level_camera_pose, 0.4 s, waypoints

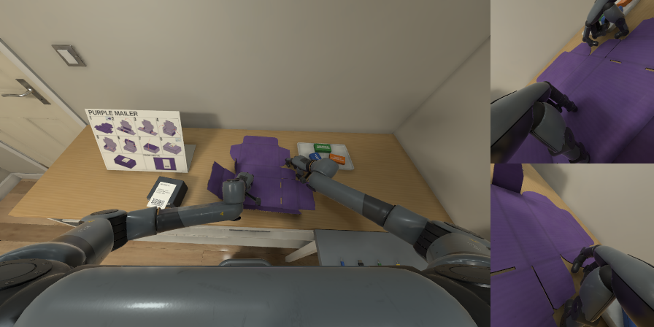R 246 709 455, -5 99 10, -41 -11 91, 28, tips 15 15 107, 27 77 109, 6 44 75, -13 40 67. L 9 692 346, 0 100 3, -31 3 -95, 47, tips 14 1 125, 26 -80 129, 6 -45 63, -14 -43 56. Base. Head 0 55. Camera 712, 0 82 58, 100 0 0
R562677364495599510459489591028t500500500i500500500m500500500r500500500 L502673336500600503469503405047t500500500i500500500m500500500r500500500 B500500500 E500500

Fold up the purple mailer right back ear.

R560676364495599510459489591028t504500500m500501499r500501499 L502678336499600504469503405032t503482502i500501500
